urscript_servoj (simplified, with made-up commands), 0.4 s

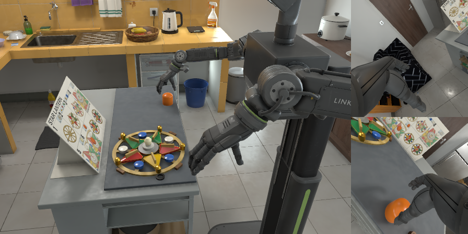R joints -25 65 21 79 93 -52 -45, 391 -573 103, -2 0 -100, 96 26 -2, 77, tips 12 -6 105, 20 84 105, 6 84 106, -8 34 55, -18 33 50. L joints 56 119 -39 124 105 -61 16, 357 430 427, 0 0 -100, -100 0 0, 81, tips 13 10 103, 18 -89 104, 3 -90 105, -11 -90 102, -24 -88 86. Torso joints 854. Base. Camera 488 894 830, -8 -85 -52, -99 10 0
right: servoj([-0.4340, 1.1288, 0.3675, 1.3825, 1.6314, -0.9152, -0.7787])
right: rq_move(10)
right: set_thumb([0.012, -0.006, 0.105])
right: set_index([0.020, 0.084, 0.105])
right: set_middle([0.006, 0.084, 0.106])
right: set_ring([-0.008, 0.034, 0.055])
right: set_little([-0.018, 0.033, 0.050])
left: servoj([0.9760, 2.0691, -0.6828, 2.1684, 1.8251, -1.0705, 0.2834])
left: rq_move(0)
left: set_thumb([0.013, 0.010, 0.103])
left: set_index([0.018, -0.089, 0.104])
left: set_middle([0.003, -0.090, 0.105])
left: set_ring([-0.011, -0.090, 0.102])
left: set_little([-0.024, -0.088, 0.086])
set_torso([0.854])
set_base([0.000, 0.000, 0.0000])

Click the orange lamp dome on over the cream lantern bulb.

right: servoj([-0.3612, 1.1141, 0.3409, 1.2628, 1.7108, -0.9695, -0.9817])
right: rq_move(12)
right: set_thumb([0.012, -0.005, 0.105])
right: set_ring([-0.008, 0.034, 0.056])
right: set_little([-0.017, 0.033, 0.049])
left: servoj([0.9749, 2.0688, -0.6817, 2.1688, 1.8239, -1.0711, 0.2845])
set_base([0.000, 0.000, -0.0003])
